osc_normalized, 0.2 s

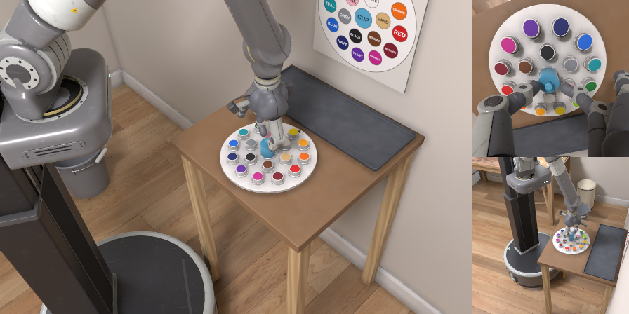R 516 38 873, 0 2 -100, -17 99 2, 34, tips 0 -30 176, 30 109 169, 0 27 178, -30 116 165. Base. Camera 312 -786 1687, 10 69 -72, 98 -21 -7

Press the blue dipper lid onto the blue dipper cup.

[0.000, 0.000, 0.009, 0.000, 0.000, 0.000, 0.12, 0.000, -0.019, 0.000, 0.000, 0.045, -0.036, 0.000, 0.019, -0.002, 0.000, 0.000, 0.000, 0.000, 0.000, 0.000]
